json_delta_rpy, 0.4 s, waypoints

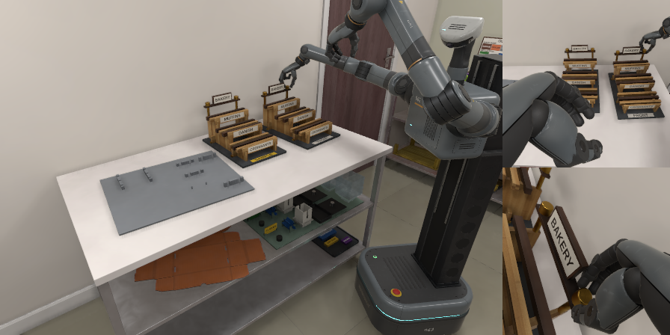R 512 -770 219, 4 -1 -100, 97 -25 4, 23, tips 16 28 124, 25 67 124, 6 68 124, -13 40 65. L 467 -4 522, -40 -34 -85, -76 64 10, 29, tips 17 -24 123, 26 -70 125, 6 -70 124, -15 -70 121. Base. Camera 885 1125 728, -7 -87 -48, -100 9 -3

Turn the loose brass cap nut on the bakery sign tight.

{"right": {"position": {"x": 0.9, "y": 0.9, "z": -0.9}, "rotation": {"roll": 0.0, "pitch": 0.3, "yaw": -35.5}, "grip": 0.02, "thumb": {"thumb_x": 2.4, "thumb_y": 19.3, "thumb_z": -6.2}, "index": {"index_x": -1.0, "index_y": -8.4, "index_z": -2.6}, "middle": {"middle_x": 0.0, "middle_y": -8.5, "middle_z": -2.8}, "ring": {"ring_x": 0.0, "ring_y": 0.1, "ring_z": -1.7}}, "left": {"position": {"x": -0.1, "y": -0.2, "z": 0.3}, "rotation": {"roll": 0.1, "pitch": 0.0, "yaw": -0.2}, "grip": 0.30, "thumb": {"thumb_x": 0.0, "thumb_y": 0.2, "thumb_z": 0.0}, "index": {"index_x": -0.4, "index_y": 0.7, "index_z": 0.0}, "ring": {"ring_x": 0.4, "ring_y": -0.4, "ring_z": 0.0}}, "base": {"forward": 0.2, "left": 0.0, "turn_left": 0.0}}
